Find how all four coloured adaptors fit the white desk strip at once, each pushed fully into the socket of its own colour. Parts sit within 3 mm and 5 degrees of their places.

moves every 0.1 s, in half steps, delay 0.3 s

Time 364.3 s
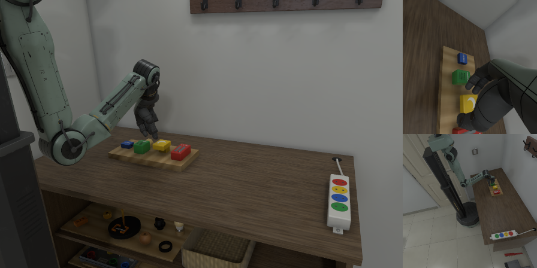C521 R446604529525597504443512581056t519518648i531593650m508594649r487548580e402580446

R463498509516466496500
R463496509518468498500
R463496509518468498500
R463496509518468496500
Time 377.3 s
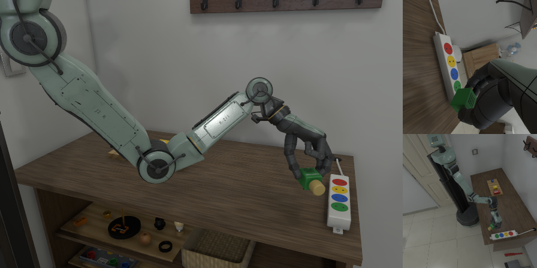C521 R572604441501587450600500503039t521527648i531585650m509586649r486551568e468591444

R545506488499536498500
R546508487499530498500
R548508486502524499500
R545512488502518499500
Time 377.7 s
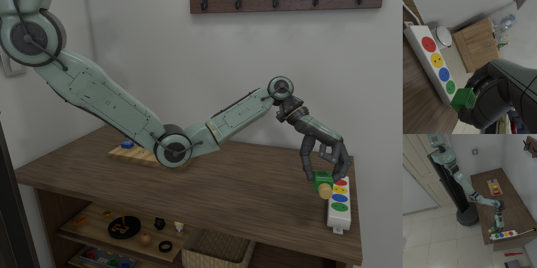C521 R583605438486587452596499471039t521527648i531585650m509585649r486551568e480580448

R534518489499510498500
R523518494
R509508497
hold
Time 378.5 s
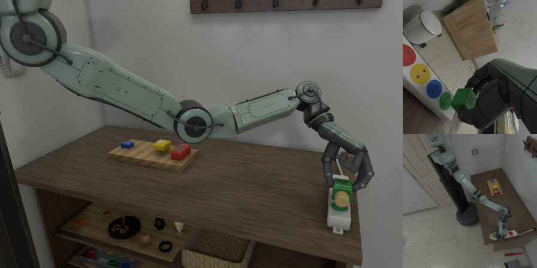C521 R592609435481587454592499460039t521527648i531585650m509585649r486551568e490567449

R502522499
R500514500
R500512500
R500512500
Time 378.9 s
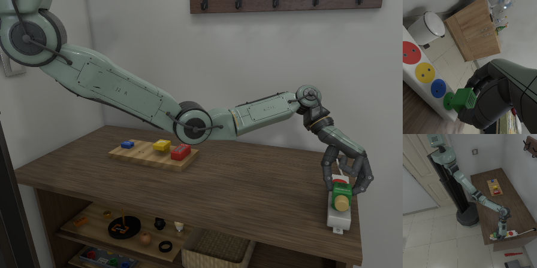C521 R592613435481587455593501463039t521527648i531585650m509585649r486551568e490567448

R500510500
R500510500
R500508500
hold
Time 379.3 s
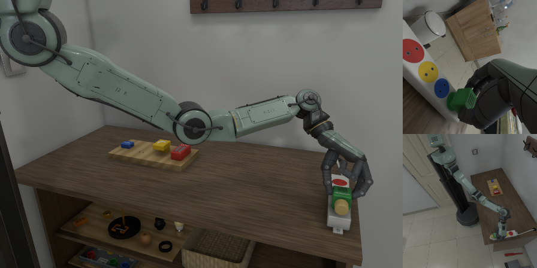C521 R592616435481587455593501463039t521527648i531585650m509585649r486551568e490567448

hold
R500514500
R500520500
R500524500
R501524502
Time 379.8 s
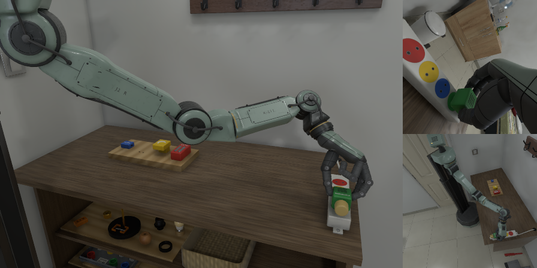C521 R592617435481587455593501462039t520527648i531585650m509585649r486551568e490567448

R498530501
R498534501
R500540500t505543484i498477494
R500536500
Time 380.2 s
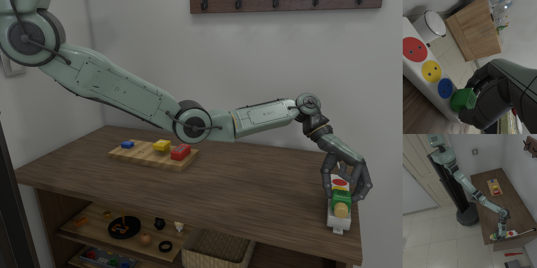C521 R592619435482587455593500462039t519527648i531585650m508585649r486551568e490567448

R498536501
hold
R497526499
R497514499
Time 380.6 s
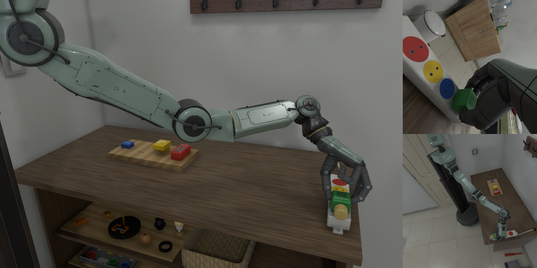C521 R592619435482587455592499462039t518526648i530584650m508585649r486551568e491566448

R497506499
R498498501
R498498501
hold
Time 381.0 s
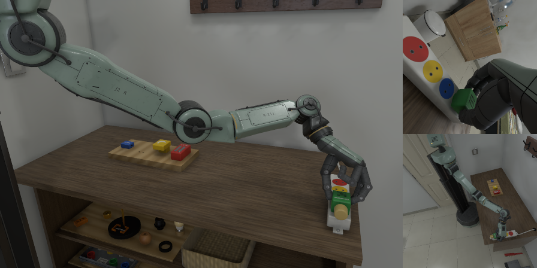C521 R592619435481587455592500462039t520526648i531585650m508585649r486551568e490567448

hold
R498502501t501523494i499488497m499489497
Rt499500500i500499500m500499500
R499504503t500499500i500501500m500501500
hold
Rt501500500i500501500
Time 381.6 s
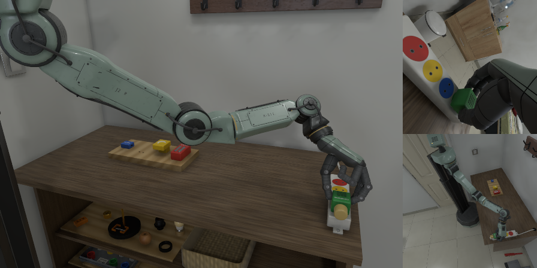C521 R592619435481587455593500462041t520526648i531586650m508586649r486551568e490568448

R500502500t500499500m500501500
Rt500495500i500504500m500504500r500500501
R499484503t500491500i500508500m500509500r500498505
R498458507t500494500r500499506
R487440517500498500500t500498500i500503500m500503500r500499506
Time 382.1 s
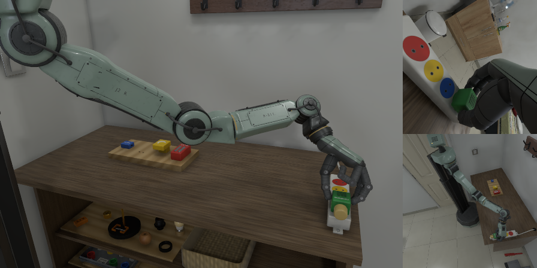C521 R592619435481587455593501463045t520524649i531588650m508588649r486551568e490567448

R466438530501496502500m500499500r500499506
R450448538501492502500t500502500i500498500m500497500r500498506
R441466543499486503500t500506500i499498500m500499500
R436478545500482504500t500501500i500499500
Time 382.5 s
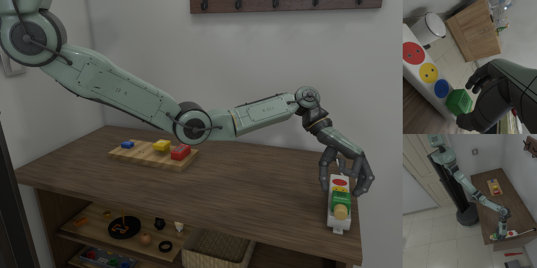C521 R590610438482587455593501464059t520517649i531595650m508595650r486550574e488570449

R431486545500476504500i500499500m500499500
R427490546501470504500
R424494547502466506500
R426498547500462506500
